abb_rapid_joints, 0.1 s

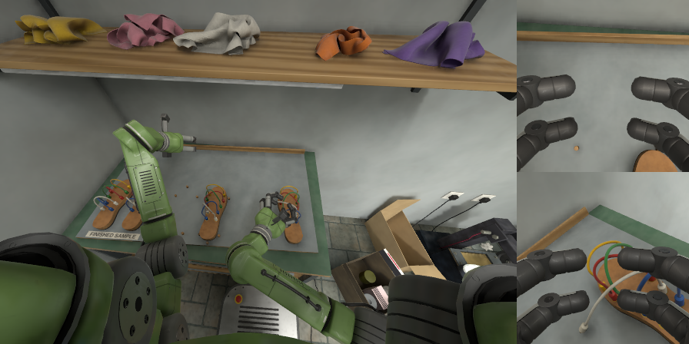R joints -65 -60 87 72 69 117 -24, 405 -65 182, 84 -44 -32, -54 -76 -36, 21, tips 18 -19 131, 18 18 131, -18 19 131, -18 -19 130. L joints 22 -20 83 67 162 105 -140, 600 333 258, 71 0 -71, 0 -100 0, 38, tips 18 27 131, 18 -27 131, -18 -27 130, -18 28 131. Torso joints 705. Base. Camera 106 4 726, 62 4 -78, 6 -100 0
T_ROB_R: MoveAbsJ [-64.9,-60.1,86.8,71.6,68.8,117.1,-24.2], vmax, fine, tool0;
T_ROB_R: g_MoveTo 20.9;
T_ROB_R: Set_thumb [18.2,-18.5,130.9];
T_ROB_R: Set_index [18.4,18.3,130.5];
T_ROB_R: Set_middle [-18.4,18.6,130.6];
T_ROB_R: Set_ring [-18.4,-19.0,130.1];
T_ROB_L: MoveAbsJ [21.7,-19.6,82.7,66.6,162.1,105.2,-139.6], vmax, fine, tool0;
T_ROB_L: g_MoveTo 38.3;
T_ROB_L: Set_thumb [18.2,27.1,131.0];
T_ROB_L: Set_index [18.4,-27.2,130.7];
T_ROB_L: Set_middle [-18.4,-27.3,130.2];
T_ROB_L: Set_ring [-18.4,27.5,131.0];
Set_torso [705.5];
Set_base [0.0,0.0,0.0];

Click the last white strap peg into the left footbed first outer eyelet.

T_ROB_R: MoveAbsJ [-57.3,-43.9,88.7,61.3,77.1,121.8,-26.9], vmax, fine, tool0;
T_ROB_R: g_MoveTo 21.0;
T_ROB_R: Set_thumb [18.2,-18.4,130.9];
T_ROB_R: Set_index [18.4,18.2,130.6];
T_ROB_R: Set_middle [-18.4,18.5,130.7];
T_ROB_R: Set_ring [-18.4,-18.9,130.2];
T_ROB_L: MoveAbsJ [21.7,-19.5,82.6,66.5,162.1,105.2,-139.6], vmax, fine, tool0;
T_ROB_L: g_MoveTo 38.5;
T_ROB_L: Set_index [18.4,-27.8,130.6];
T_ROB_L: Set_middle [-18.4,-27.4,130.2];
T_ROB_L: Set_ring [-18.4,28.2,130.9];
Set_base [-0.1,0.0,0.0];
